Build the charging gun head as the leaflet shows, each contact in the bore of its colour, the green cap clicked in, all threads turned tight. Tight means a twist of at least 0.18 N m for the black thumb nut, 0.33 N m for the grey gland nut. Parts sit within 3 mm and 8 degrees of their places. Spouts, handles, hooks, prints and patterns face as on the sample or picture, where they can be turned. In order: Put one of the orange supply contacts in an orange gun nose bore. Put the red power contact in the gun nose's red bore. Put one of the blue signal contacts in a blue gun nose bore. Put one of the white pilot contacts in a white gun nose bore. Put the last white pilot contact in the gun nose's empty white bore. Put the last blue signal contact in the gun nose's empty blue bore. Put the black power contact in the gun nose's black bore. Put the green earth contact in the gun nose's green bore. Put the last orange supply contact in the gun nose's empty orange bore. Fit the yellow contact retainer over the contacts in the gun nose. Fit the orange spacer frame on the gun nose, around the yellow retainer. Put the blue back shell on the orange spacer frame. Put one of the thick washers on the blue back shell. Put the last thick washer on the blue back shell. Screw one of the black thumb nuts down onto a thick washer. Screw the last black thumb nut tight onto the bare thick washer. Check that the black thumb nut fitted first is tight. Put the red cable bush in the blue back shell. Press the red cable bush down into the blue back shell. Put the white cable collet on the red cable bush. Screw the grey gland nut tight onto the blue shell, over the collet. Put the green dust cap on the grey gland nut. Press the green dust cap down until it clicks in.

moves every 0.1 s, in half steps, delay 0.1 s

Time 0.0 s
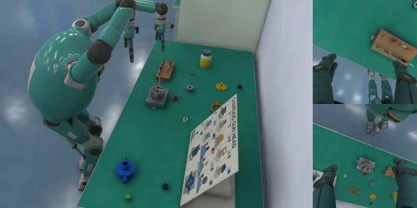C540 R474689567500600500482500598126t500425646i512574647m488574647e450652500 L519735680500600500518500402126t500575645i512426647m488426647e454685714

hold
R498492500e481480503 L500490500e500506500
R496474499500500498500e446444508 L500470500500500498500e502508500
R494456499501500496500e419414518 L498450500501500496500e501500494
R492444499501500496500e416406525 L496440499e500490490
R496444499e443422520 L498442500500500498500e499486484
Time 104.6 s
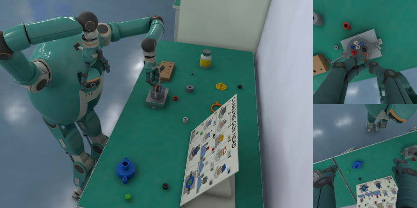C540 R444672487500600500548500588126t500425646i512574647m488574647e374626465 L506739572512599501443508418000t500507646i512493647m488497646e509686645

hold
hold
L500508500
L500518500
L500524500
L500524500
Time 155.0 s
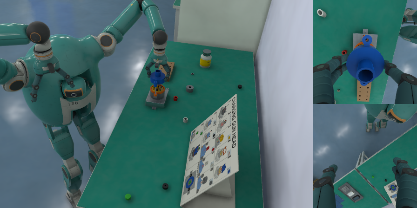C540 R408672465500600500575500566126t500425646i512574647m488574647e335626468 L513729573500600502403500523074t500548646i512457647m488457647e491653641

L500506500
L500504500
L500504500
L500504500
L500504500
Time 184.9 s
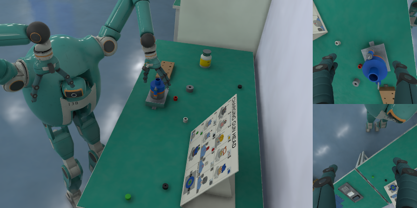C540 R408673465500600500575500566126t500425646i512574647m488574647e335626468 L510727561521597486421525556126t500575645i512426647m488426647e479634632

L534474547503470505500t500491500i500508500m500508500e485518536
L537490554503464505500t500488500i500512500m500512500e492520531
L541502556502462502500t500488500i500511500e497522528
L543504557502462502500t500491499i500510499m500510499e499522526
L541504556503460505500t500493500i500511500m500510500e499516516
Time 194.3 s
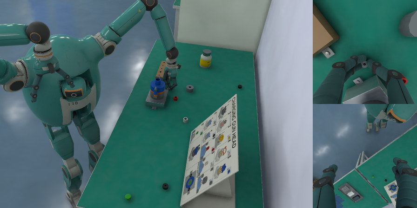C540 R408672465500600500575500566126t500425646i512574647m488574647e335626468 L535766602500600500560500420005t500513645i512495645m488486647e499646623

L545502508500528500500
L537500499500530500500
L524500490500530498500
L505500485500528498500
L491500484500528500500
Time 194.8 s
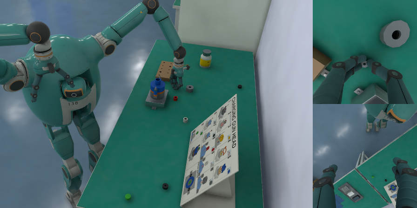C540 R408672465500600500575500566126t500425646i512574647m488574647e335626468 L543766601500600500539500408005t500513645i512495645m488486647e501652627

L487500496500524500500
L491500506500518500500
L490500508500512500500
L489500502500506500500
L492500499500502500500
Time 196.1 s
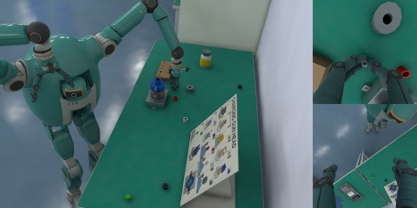C540 R408672465500600500575500566126t500425646i512574647m488574647e335626468 L539766601500600500522500403006t500513645i512495645m488486647e500650627

Lt500508500i500488501m500492500
Lt500511500i500485501m500491499
Lt500508500i500486501m500493500
Li500491501
Lm500499500
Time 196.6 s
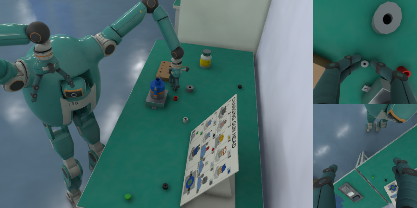C540 R408672465500600500575500566126t500425646i512574647m488574647e335626468 L539766601500600500522500403029t500524645i512479646m488477646e500650627

hold
hold
L500486500
L500468500
L500448500
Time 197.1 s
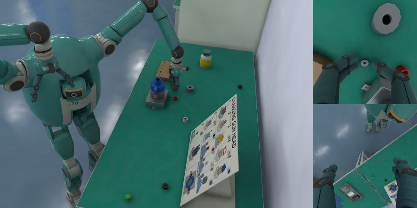C540 R408672465500600500575500566126t500425646i512574647m488574647e335626468 L539763601500600500522500403031t500524645i512477646m488476646e498648626

L500440500
L500450500
L500468500
L500486500
hold
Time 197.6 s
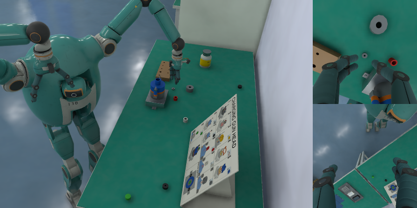C540 R408672465500600500575500566126t500425646i512574647m488574647e335626468 L539752601500600500522500403031t500524645i512477646m488476646e493641625

hold
Lt500501500i500499500m500499500
Lt500508503i500492502m500493502
Lt500524505i500476504m500476504
Lt500538503i500460502m500460502
Lt500542498i500459499m500459499
Li500471496m500471496
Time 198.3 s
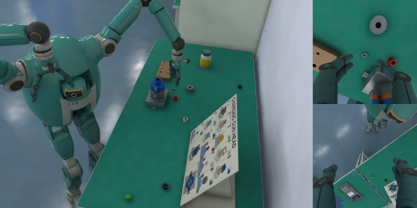C540 R408672465500600500575500566126t500425646i512574647m488574647e335626468 L539752601500600500522500403085t500552650i512449651m488449651e493641625

Lt500517496i500484496m500484496
Lt500507498
hold
L500496500
L500484500500502500500
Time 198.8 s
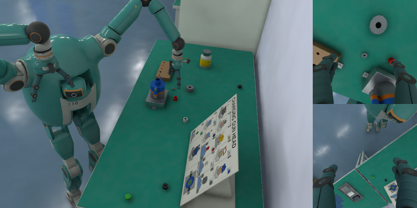C540 R408672465500600500575500566126t500425646i512574647m488574647e335626468 L539752601500600500522500403126t500576646i512427647m488427647e493641625

L500468500t500499500e482488507
L502440500500506500500e469486523
L506424503502512500500t500495500i500504500m500505500e463490534
L510450510502516500500t500488500i500512500m500512500e481502527
L512494512504516503500i500512500m500512500
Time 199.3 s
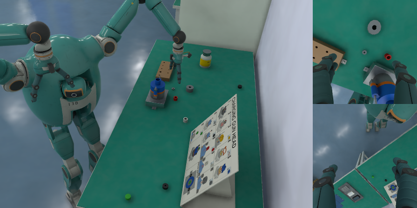C540 R408672465500600500575500566126t500425646i512574647m488574647e335626468 L540738601501600501516501401126t500572646i512429647m488429647e486638630

L496516497504518501500t500490500i500511500m500511500
L477526482504518501500t500493500i500511500m500511500
L479554484502518500500t500494500i500512500m500512500
L491586494502518500500t500494499i500511500m500511500
L498596500502516498500t500494499i500511498m500511498
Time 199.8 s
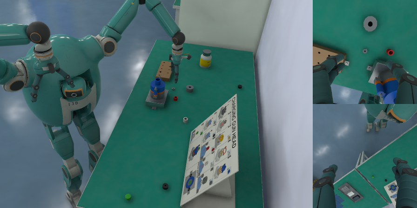C540 R408672465500600500575500566126t500425646i512574647m488574647e335626468 L538747600500600504500504400093t500558646i512448647m488448647e492644630

L500582500502514498500t500493499i500512493m500512493
L500560500t500492500i500512489m500512489
L500538500t500491500i500513486m500513486
L500518500t500491496i500511490m500511490
L500506500t500491492i500511494m500511494
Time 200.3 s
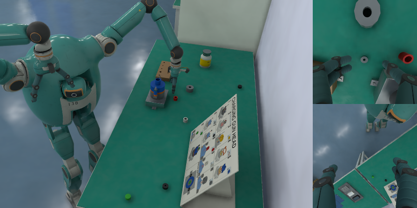C540 R408672465500600500575500566126t500425646i512574647m488574647e335626468 L538765600500600505492505400063t500547645i512467634m488467634e499653631

Lt500491489i500510498m500510498
Lt500488487i500506499m500506499
Lt500489491i500505500m500505500
Lt500491495i500503500
Lt500494499m500502500
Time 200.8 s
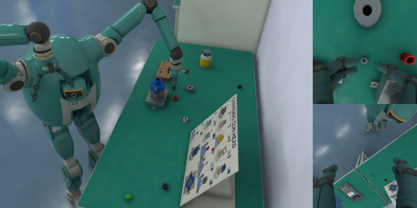C540 R408672465500600500575500566126t500425646i512574647m488574647e335626468 L538765600501600505492505400036t500530630i512477631m488478631e499653631

Lt500495500
L500502500t500496500
L500510500t500495499i500502499m500502499
L500520500t500497500i500500499m500500499
L500524500t500499499i500501499m500502499
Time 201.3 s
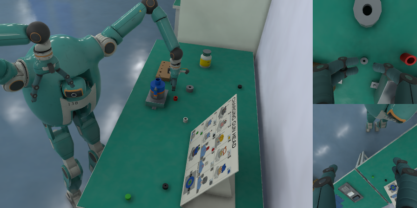C540 R408672465500600500575500566126t500425646i512574647m488574647e335626468 L538767600501600505492505400026t500523629i512480630m488480630e500655632

L500522500t500499500i500499500m500499500
L500516500
L500512500
hold
hold
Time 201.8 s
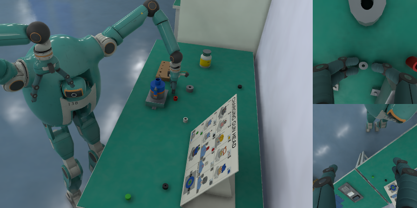C540 R408672465500600500575500566126t500425646i512574647m488574647e335626468 L538771600501600505492505400025t500522629i512479630m488479630e501658632

L500502502
hold
Lt500496501i500504501m500504501
hold
Li500505500m500505500
Lt500497501i500505500m500505500
Li500505500m500505500
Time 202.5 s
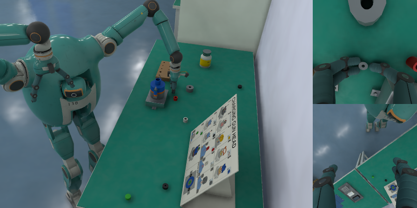C540 R408673465500600500575500566126t500425646i512574647m488574647e335626468 L538771600501600505492505400016t500518629i512484631m488484631e501658632

Lt500498500i500505500m500505500
Lt500497500i500505500m500505500
Lt500497500i500505500m500505500
Lt500501500i500501499m500501499
Lt500499499i500502498m500502498
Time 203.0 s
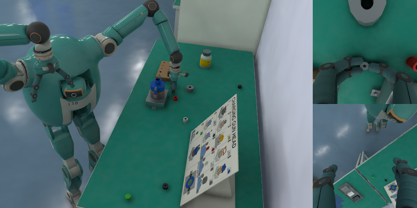C540 R408673465500600500575500566126t500425646i512574647m488574647e335626468 L538771600501600505492505400010t500516630i512489632m488488632e501658632

Lt500496497i500503497m500504497
Lt500494497i500505497m500505497
Li500504498
Lt500494498i500505498m500505498
hold
L500502500
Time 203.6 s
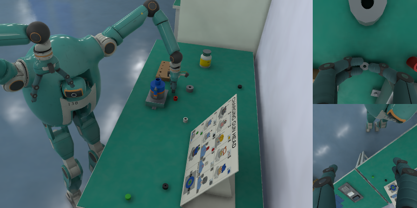C540 R408672465500600500575500566126t500425646i512574647m488574647e335626468 L538771600501600505492505400009t500515629i512489631m488488631e501658632

Lm500506497
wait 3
L500494500
L500486500
L500472500
L500456500500502500500
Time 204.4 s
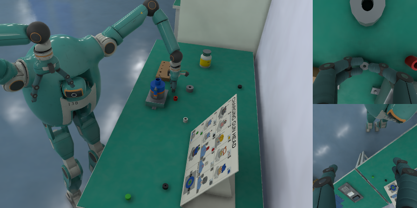C540 R408672465500600500575500566126t500425646i512574647m488574647e335626468 L538768600501600505492505400009t500515629i512489631m488488631e500655632

L500430500500506500500
L500410500500508500500
L500400500500510502500
L502398498500510502500
L508402487500510500500
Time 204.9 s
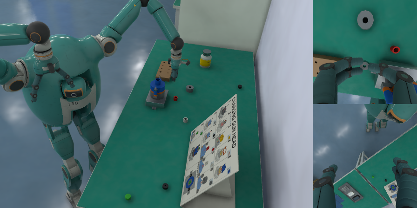C540 R408672465500600500575500566126t500425646i512574647m488574647e335626468 L538744600501600505484505401009t500515629i512489631m488488631e489640630

L517412475500510500500
L532438449500510500500
L544466429500510502500
L546484429502508502500
L540490438500506500500
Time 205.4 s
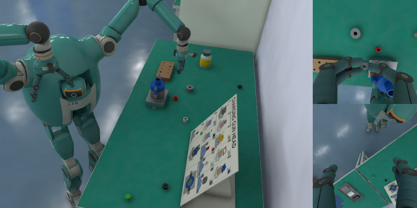C540 R408673465500600500575500566126t500425646i512574647m488574647e335626468 L546729586501600505476505403009t500515629i512489631m488488631e494645629

L526494456500504500500
L515496474500504500500
L508498489
hold
hold
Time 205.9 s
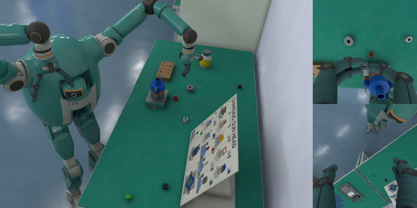C540 R408672465500600500575500566126t500425646i512574647m488574647e335626468 L550728579501600505473505404009t500515629i512489631m488488631e500653629

hold
B499501499
B497503496
B493507491
B489512486
B485516481
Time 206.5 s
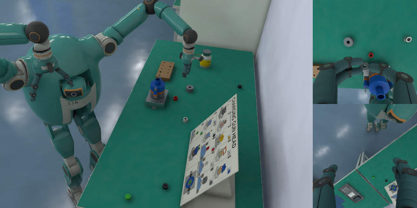C540 R406673468500600500577500564126t500425646i512574647m488574647e333626473 L551728579501600506471506405009t500515629i512489631m488488631e502653631

B481519476
B478523472
B476526468
B473529465
B471532462
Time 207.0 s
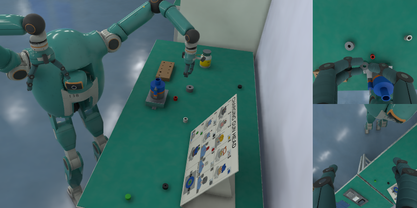C540 R399673485500600500583500555126t500425646i512574647m488574647e326626497 L555728579502600505460506408009t500515629i512489631m488488631e512653635

B469534459
B467536457
B465538455
L500500500498500500500 B465539453
B464540452
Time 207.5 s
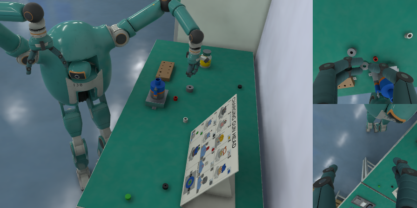C540 R391672511500600500591500541126t500425646i512574647m488574647e322626535 L560728578502600505446505416009t500515629i512489631m488488631e527653641

B464540452
L502502500 B464540452
B464540453
B465539454
B466537455
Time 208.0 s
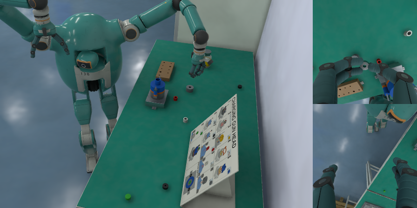C540 R388672541500600500597500524126t500425646i512574647m488574647e324626577 L567728577503600504432505427009t500515629i512489631m488488631e545653644

B468535457
B470533460
B472531463
B474528467
B477525470
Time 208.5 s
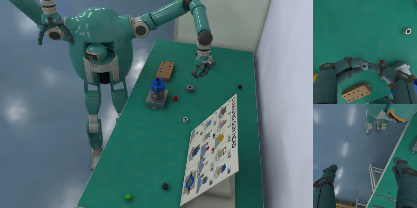C540 R389672565500600500600500510126t500425646i512574647m488574647e331626610 L571729574504600503422505438009t500515629i512489631m488488631e560653644

B480521474
B483517478
B487514483
B491510488
B494506493
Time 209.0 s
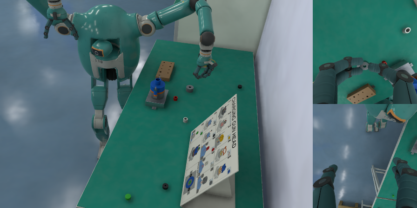C540 R391672577500600500600500502126t500425646i512574647m488574647e337626626 L574728572504600503417505444009t500515629i512489631m488488631e567653643

hold
hold
hold
hold
hold
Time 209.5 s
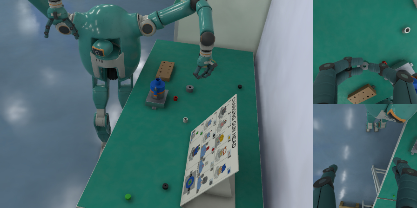C540 R391673578500600500600500501126t500425646i512574647m488574647e337626627 L573729572504600503417505445009t500515629i512489631m488488631e568653643

hold
hold
hold
L487498504500502500500
L468496508500506500500
L443494514500512500500
